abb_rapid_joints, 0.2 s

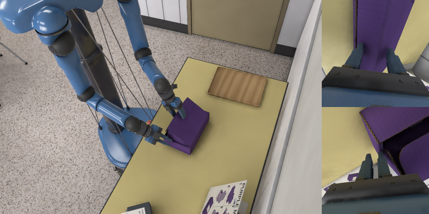R joints 0 -9 97 26 -45 -8, 531 -149 850, 69 31 -66, -9 93 35, 16. L joints -33 11 97 -13 -91 -53, 508 -6 910, 36 3 -93, 93 9 36, 57. Torso joints 742. Base. Camera 1037 -682 2189, -41 42 -81, 81 57 -11
T_ROB_R: MoveAbsJ [0.4,-8.6,97.1,26.2,-45.5,-8.3], vmax, fine, tool0;
T_ROB_R: g_MoveTo 16.3;
T_ROB_L: MoveAbsJ [-33.2,10.8,97.0,-12.8,-91.2,-53.4], vmax, fine, tool0;
T_ROB_L: g_MoveTo 56.6;
Set_torso [742.1];
Set_base [0.0,0.0,0.0];

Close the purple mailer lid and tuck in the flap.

T_ROB_R: MoveAbsJ [0.2,-8.3,96.4,25.6,-45.5,-8.1], vmax, fine, tool0;
T_ROB_R: g_MoveTo 16.0;
T_ROB_L: MoveAbsJ [-33.4,10.3,95.1,-13.9,-87.7,-52.7], vmax, fine, tool0;
T_ROB_L: g_MoveTo 56.1;
Set_base [-0.1,0.0,0.0];
